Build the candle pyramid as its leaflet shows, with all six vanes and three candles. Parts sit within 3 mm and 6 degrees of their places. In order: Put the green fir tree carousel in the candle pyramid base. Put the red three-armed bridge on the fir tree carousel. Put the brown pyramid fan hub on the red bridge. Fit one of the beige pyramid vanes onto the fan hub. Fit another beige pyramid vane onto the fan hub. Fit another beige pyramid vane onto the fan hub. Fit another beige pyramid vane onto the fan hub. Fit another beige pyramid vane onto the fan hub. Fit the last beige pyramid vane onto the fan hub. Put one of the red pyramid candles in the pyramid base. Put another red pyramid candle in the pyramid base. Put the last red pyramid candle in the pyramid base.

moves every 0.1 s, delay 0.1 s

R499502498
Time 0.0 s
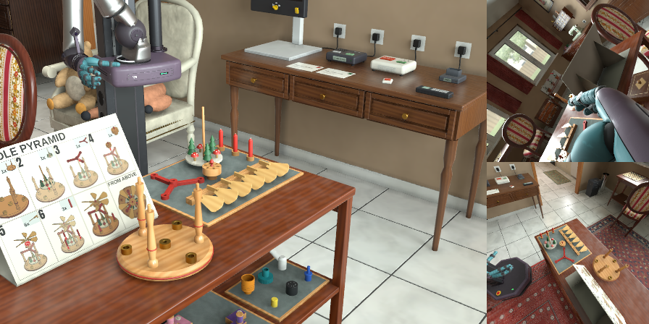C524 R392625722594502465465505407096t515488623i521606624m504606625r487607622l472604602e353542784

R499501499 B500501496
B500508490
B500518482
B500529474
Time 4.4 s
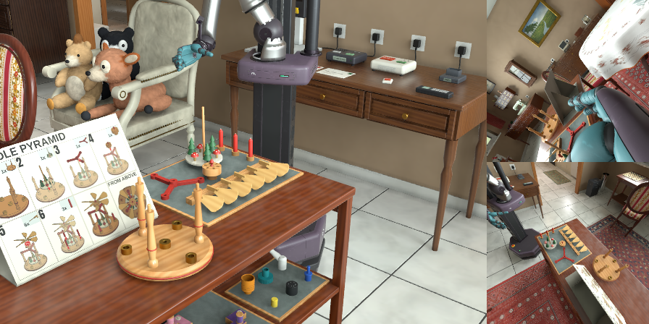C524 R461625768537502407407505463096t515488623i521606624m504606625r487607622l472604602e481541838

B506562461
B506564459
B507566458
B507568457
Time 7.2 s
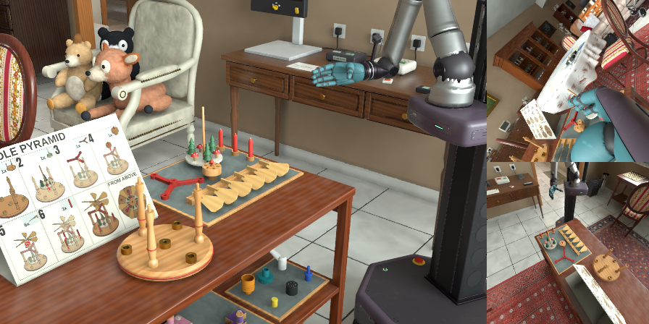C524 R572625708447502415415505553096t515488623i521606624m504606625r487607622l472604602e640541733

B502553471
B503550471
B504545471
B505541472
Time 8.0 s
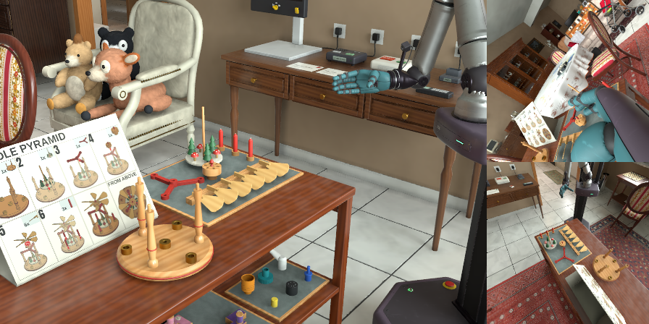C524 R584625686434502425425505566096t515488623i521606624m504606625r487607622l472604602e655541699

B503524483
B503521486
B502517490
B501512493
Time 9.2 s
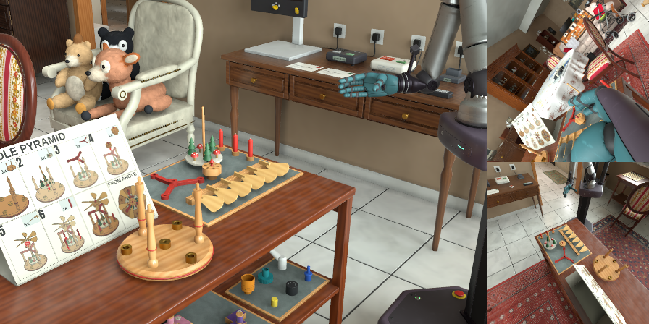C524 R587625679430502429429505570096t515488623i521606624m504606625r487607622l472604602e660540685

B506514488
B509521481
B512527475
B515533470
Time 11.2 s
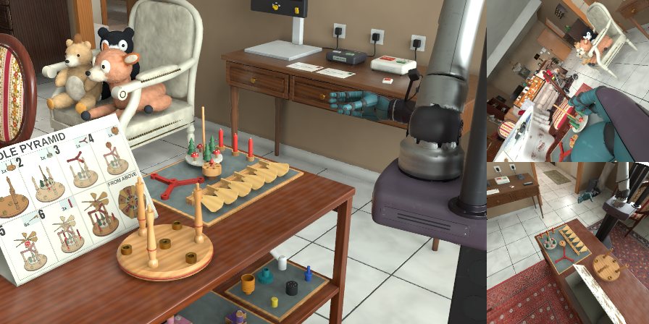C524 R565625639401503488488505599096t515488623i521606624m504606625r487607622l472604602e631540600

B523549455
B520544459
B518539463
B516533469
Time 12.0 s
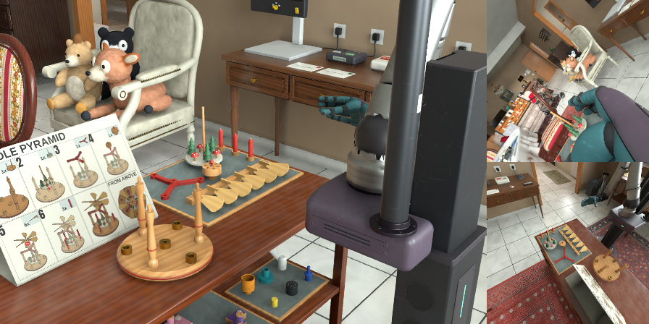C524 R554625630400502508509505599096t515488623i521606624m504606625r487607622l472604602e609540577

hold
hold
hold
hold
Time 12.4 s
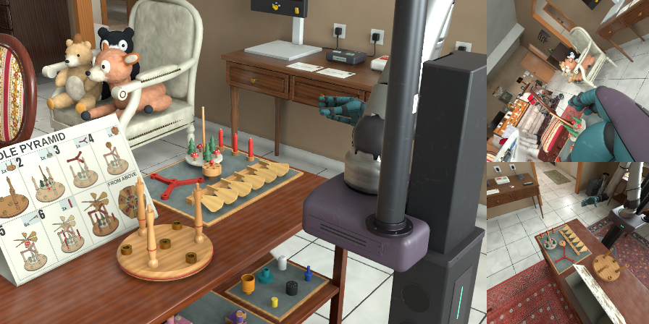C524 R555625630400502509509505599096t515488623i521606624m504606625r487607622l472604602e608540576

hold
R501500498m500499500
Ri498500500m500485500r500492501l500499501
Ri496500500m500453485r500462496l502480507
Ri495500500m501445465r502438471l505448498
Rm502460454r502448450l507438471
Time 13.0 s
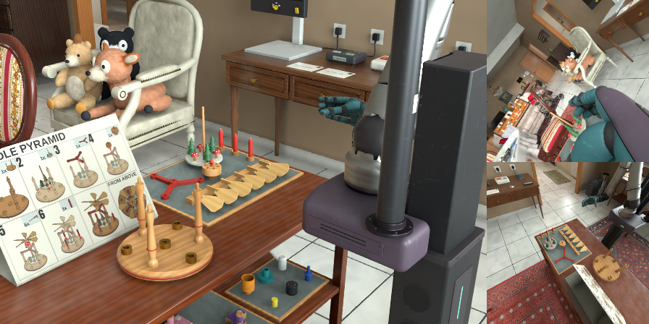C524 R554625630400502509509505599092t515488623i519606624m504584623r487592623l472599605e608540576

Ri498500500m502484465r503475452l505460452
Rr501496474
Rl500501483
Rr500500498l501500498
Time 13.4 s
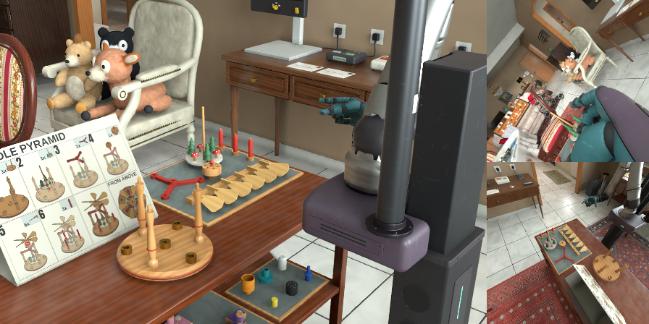C524 R554625630400502509509505599072t515488623i515605624m506544576r490540569l479538564e608540576

R501501500t500511501i500489501r500500499l500501498
R501501503502501499500
R501501508504503498500t500514501i500486501
R501501514506505496500t500512500i500487500
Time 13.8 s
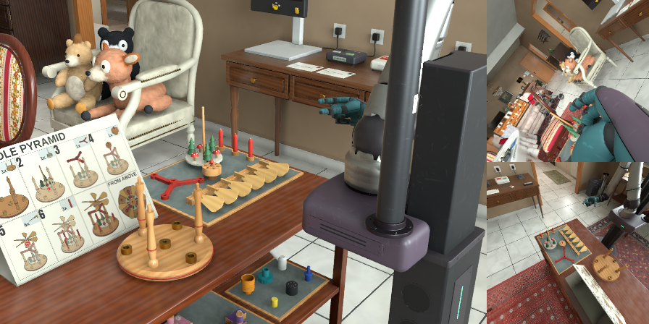C524 R554625630400502510510505599058t515497624i515596625m506544574r490540566l478539560e608540576

R500500522509507494500t500513500i500487500
R499499530511509492500t500512500i500488500
R498497536513512490500t500511500i500488500
R497496540514514489500t500510500i500488500
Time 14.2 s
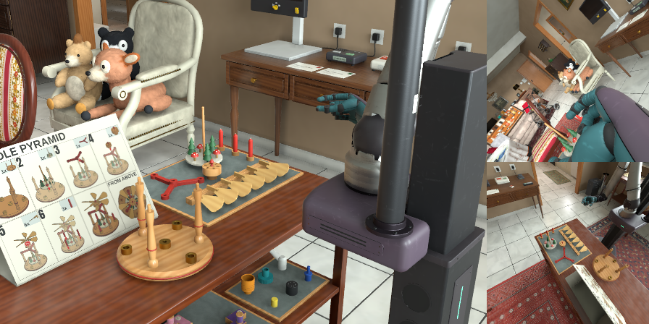C524 R554625638402507517517495598036t515512624i515580625m506544574r490540566l478539560e607541578

R496495542515516489500t500509500i500495500
R494494543514516489500t500508500i500495500
R493492543513517490500t500502499i500495499r500500499
R492491542512517490500t501512497i502483496m500500497r500500497l501500498
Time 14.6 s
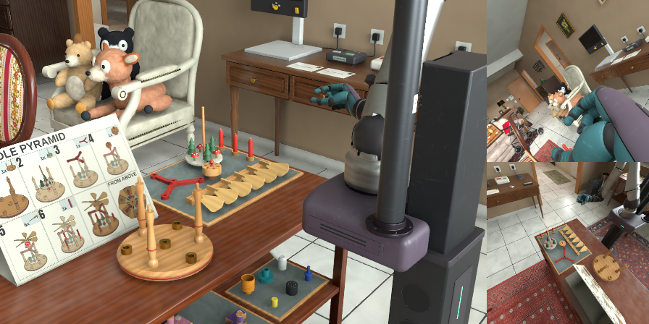C524 R552624653407515535531476592019t515523625i516570625m506544574r490540566l478539560e604542583

R491491540511517490500t500503499i500497499m500500499r500500499l501500500
R490491538510517491500t501512498i501492498m500500498r500500499l501500499
R490492535508517491500t499496501i498508502m500500502r500500502l500500501
R489492533506518492500t499495502
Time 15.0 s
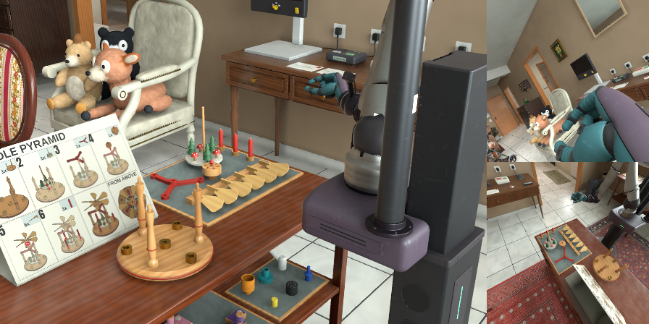C524 R549621668418519554544460580006t516531623i516560623m506544573r490540565l479539559e598543588

R488493531505518493500
R487495529503517493500
R487496526502517494500
R486498523500516494500
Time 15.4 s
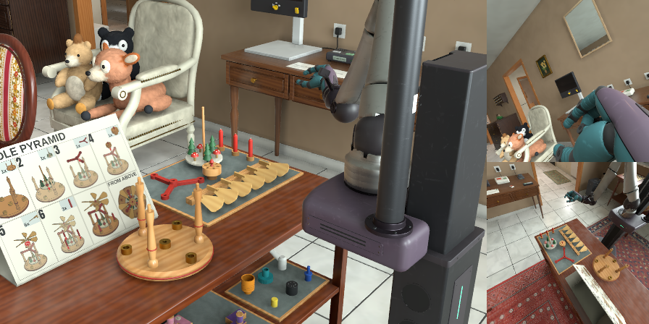C524 R545618680432522570555451568014t515526625i515566625m507544575r490540566l479539560e591544592

R485500520498516495500
R484503518496515496500
R483506515495514497500
R482509512493514497500e477515521
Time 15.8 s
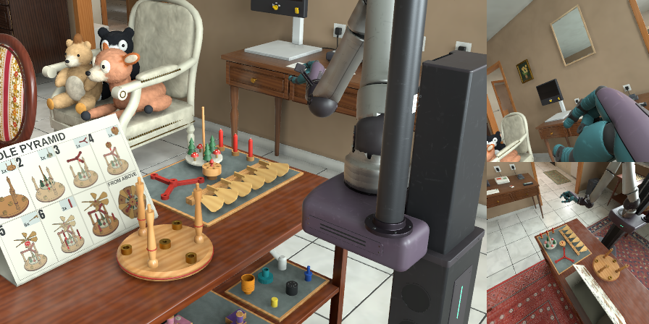C524 R540618688448527581563448557015t515526625i515566625m507544575r490540566l479539560e584545595

R481511509492513497500
R479514506490512498500
R476518504488510499500
R474521501487509499500
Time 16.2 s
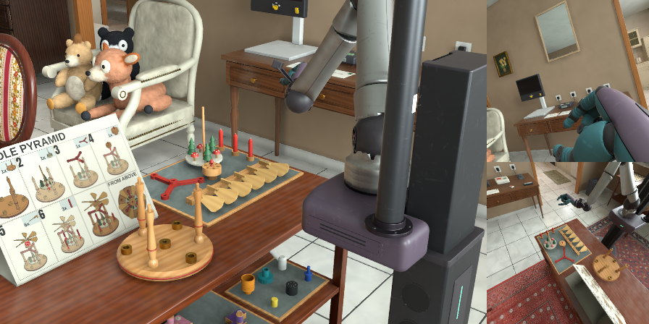C524 R534622692462536585570450552015t515526625i515566625m507544575r490540566l479539560e578547598

R471524499485508499500
R469527497484507500500
R465529496483505501500
R461532495482504501500
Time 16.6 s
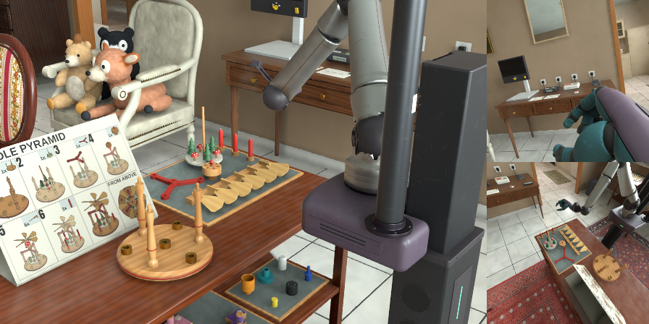C524 R525630693471550582574458552015t515526625i515566625m507544575r490540566l479539560e571550601

R457534495481502501500
R453536495481501502500
R450536495481499502500e471540528
R447536495481498503500
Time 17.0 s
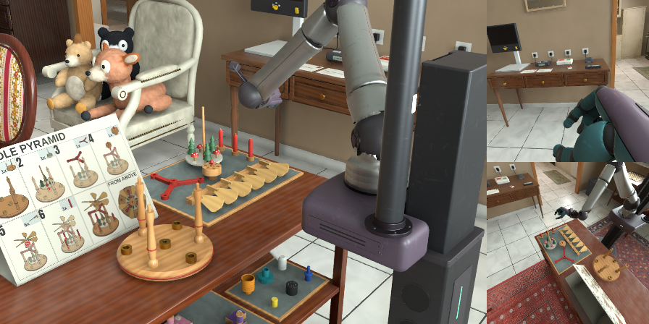C524 R510643691473566570577471557015t515526625i515566625m507544575r490540566l479539560e565556606

R446535496481497503500
R445533497482496503500
R448530498484496503500
R453525498486496503500
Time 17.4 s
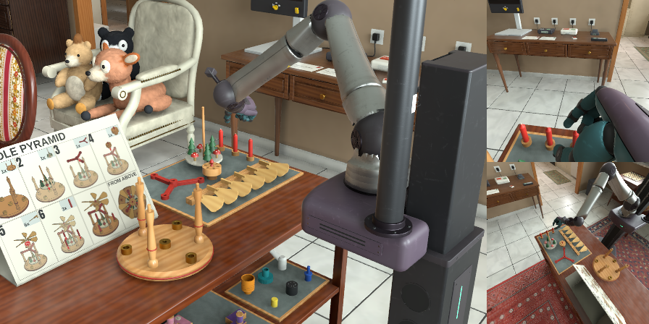C524 R491655689469579553576487564015t515526625i515566625m507544575r490540566l479539560e557566613

R463520499489496503500
R473513499493497503500
R485508499496498502500
hold
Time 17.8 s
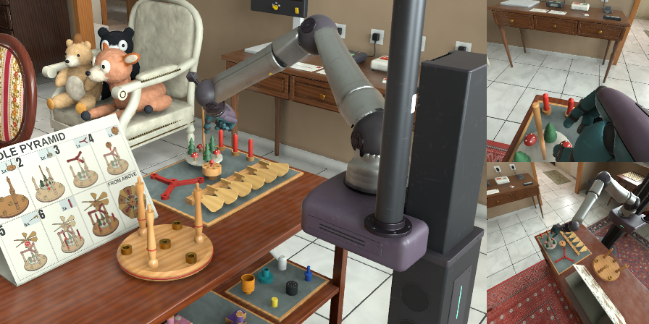C524 R477663689465585540573498568015t515526625i515566625m507544575r490540566l479539560e551575616

hold
hold
hold
R499503501
R497507504
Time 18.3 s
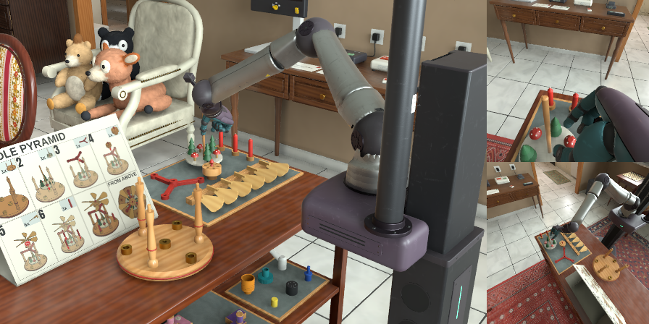C524 R475664688464585538573500569015t515526625i515566625m507544575r490540566l479539560e550576616

R494512508
R493514511
R492512511
R493509508
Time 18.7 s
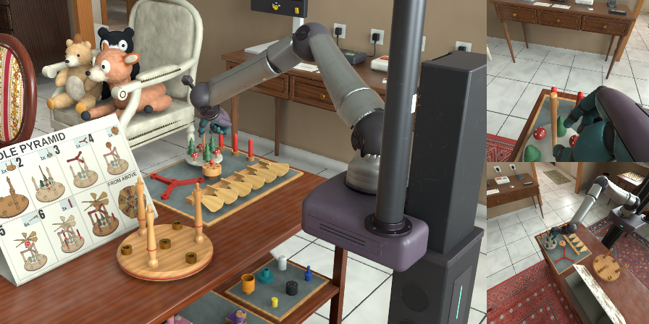C524 R473667691464585538573500569015t515526625i515566625m507544575r490540566l479539560e548580617

hold
hold
hold
R501500499t500507499i500496500
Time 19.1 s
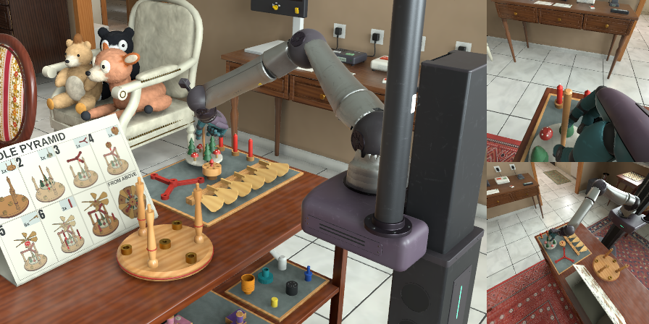C524 R471669693464585538573500569015t515526625i515566625m507544575r490540566l479539560e545583618

hold
Rt500506500i500496500
Rt500504500i500496500
Rt500503500i500496500
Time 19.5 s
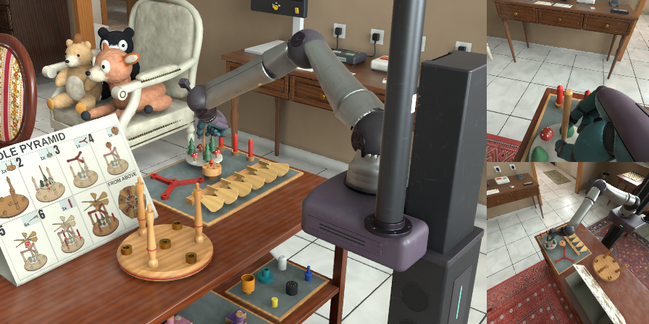C524 R471670694464585538573500569006t515532624i515562625m507544574r490540566l479539560e545583618

Rt500504500i500496500
Rt500504500i500496500
Rt500504500i500496500
Rt500505500i500495500
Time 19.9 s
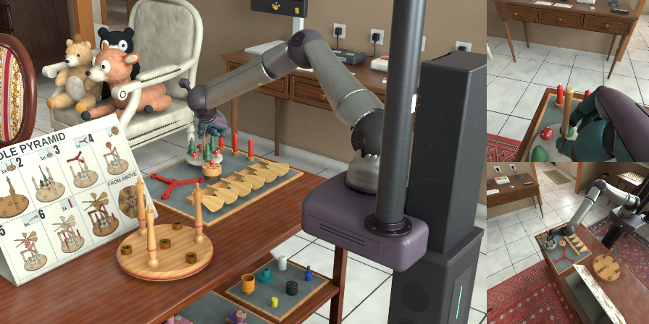C524 R471670693464585538573500569000t515536624i516558626m507544574r490540566l479539560e545583618

Rt500502499i500498499
Rt501506498i501494498m500500498r500500498l500500499
Rt501507497i501493497m500500497r500500497l500500497
Rt501508498m500500497r500500497l501500497
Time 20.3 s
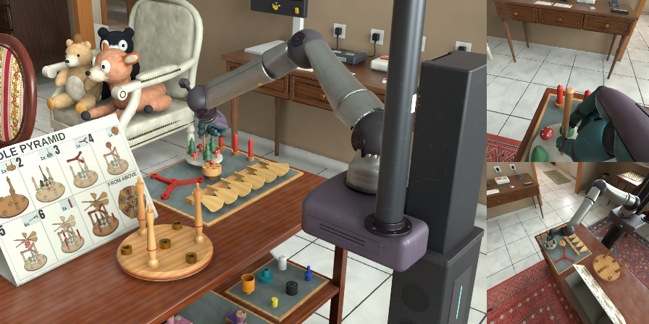C524 R471670693464585538573500569000t515537624i516556625m507544573r490540565l478539559e545583618

Ri501493498m500500497r500500497
Rm500500497r500500497l501501498
Rm500500497r500500497l500500498
hold
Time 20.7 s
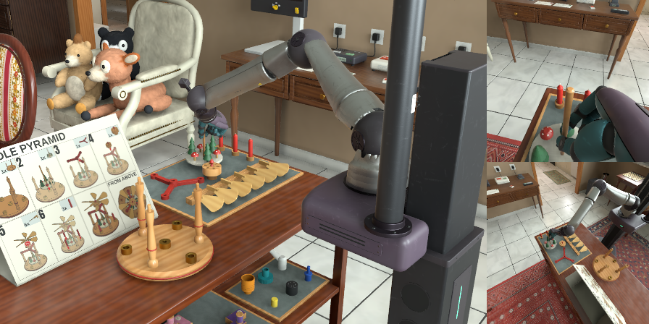C524 R471670694464585538573500569000t515538624i516556626m507544569r490540561l479540556e545583618

Rm500500497r500501498l500500498
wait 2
Rm500500498r500501498l500501499
R502500498
hold
R502499498
hold
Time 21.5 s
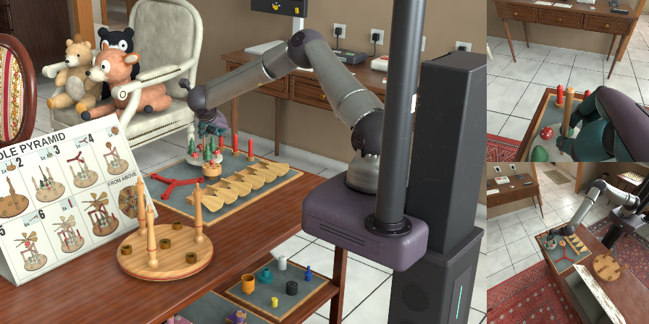C524 R471670693464585538572500569000t515538625i516556626m507544565r490541558l478541553e545583618

hold
R501495498
R501489498
R501479495
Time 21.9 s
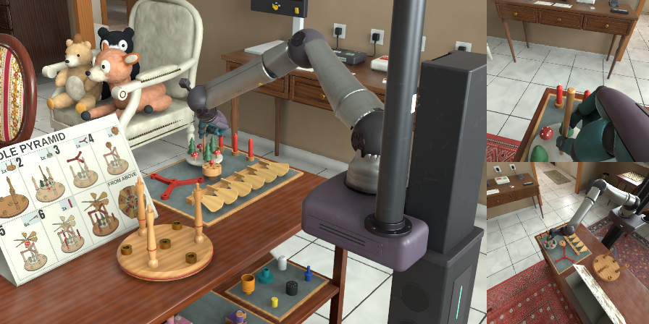C524 R471669693464585538573500569000t515538625i516556626m507544565r490541558l478541553e546583618

R500471489
R498467476
R496466463
R494466451
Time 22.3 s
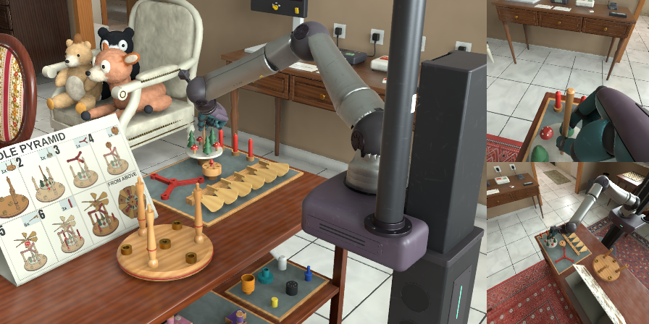C524 R471661690464585538573500569000t515538625i516556626m507544565r490541558l478541553e547577616

R493465444
R492467440
R492469438499500499500e488488487
R492472436e487491487
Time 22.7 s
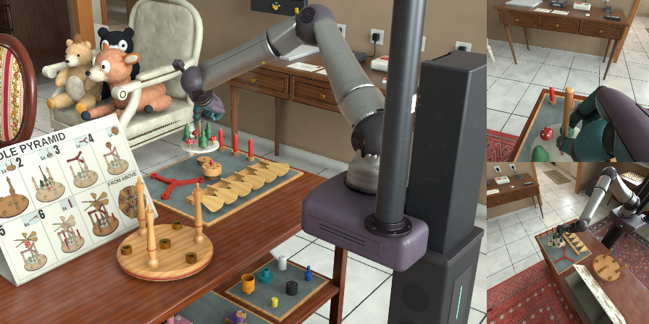C524 R468649673464585538572500569000t515538625i516556626m507544565r490541558l478541553e549566609

R492475434
R492478433
R491480432
R491482432
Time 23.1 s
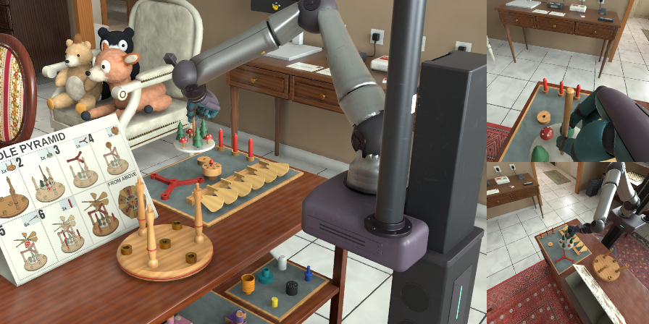C524 R466641651464585538572499569000t515538625i516556626m507544565r490541558l478541553e548557602

R491484431
R492485431
R492486431
R492485432
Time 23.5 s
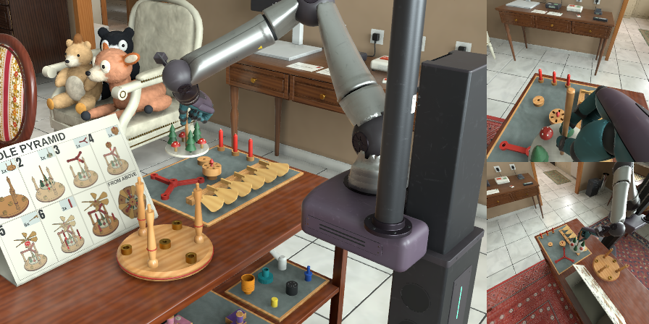C524 R462635628464585538572499569000t515538625i516556626m507544565r490541558l478541553e544552594

R491485432
R492485432e470508487
R492486431
R492486432
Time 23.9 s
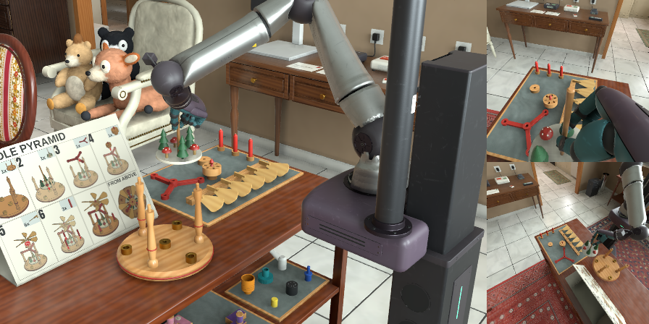C524 R459630605464585538573499569000t515538625i516556626m507544565r490541558l478541553e539550587

R492486432e468507476
R493486433499500499500e470500464
R493488434e472500460
R494496439e472504465
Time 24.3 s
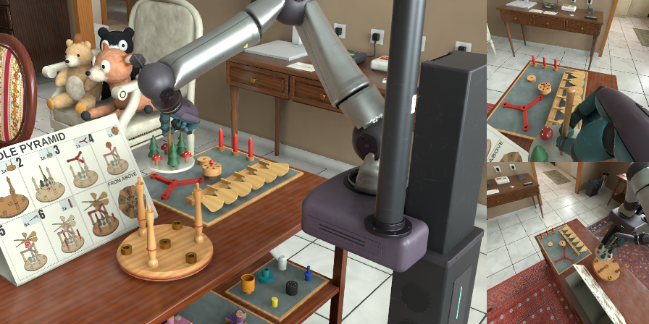C524 R456625582465586538573499569000t515538625i516556626m507544565r490541558l478541553e531549577

R495508447e471510470
R496523462e470516481
R498536475
R500547487
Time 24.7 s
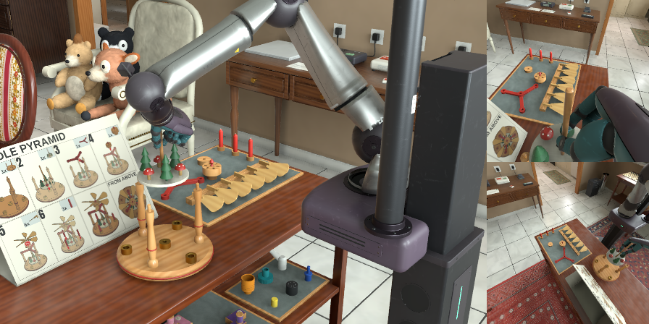C524 R454626563465586538572499569000t515538625i516556626m507544565r490541558l478541553e524548565

R502553494
R502556498
R502555499
R502550500
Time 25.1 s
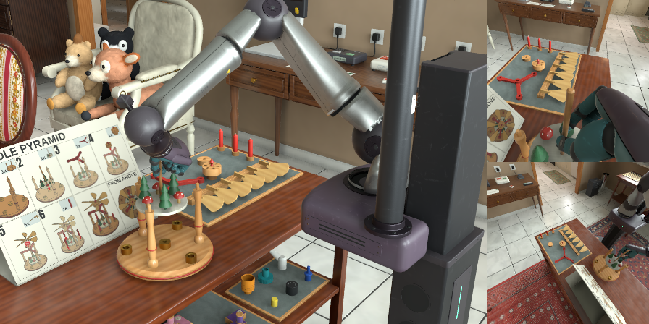C524 R453643560465586538573499569000t515538625i516556626m507544565r490541558l478541553e516555564

R502543499
R502532499
R502523499
R502513500
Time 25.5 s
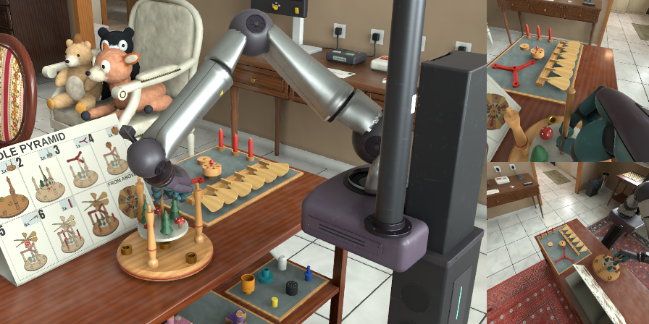C524 R453659560465586537572499569000t515538625i516556626m507544565r490541558l478541553e509563564

hold
hold
hold
R503500500
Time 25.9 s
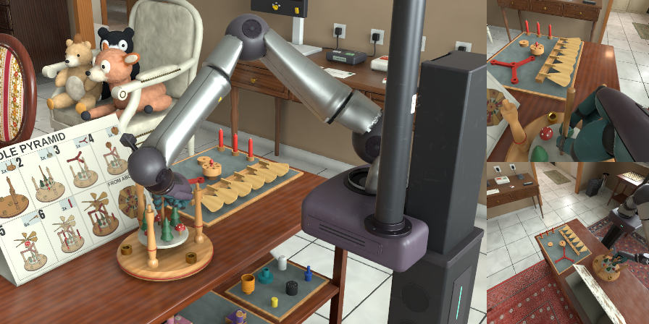C524 R454662560465586537572499569000t515538625i516556626m507544565r490541558l478541553e508565564

R504501500
R504503500
R503505500
R502507500
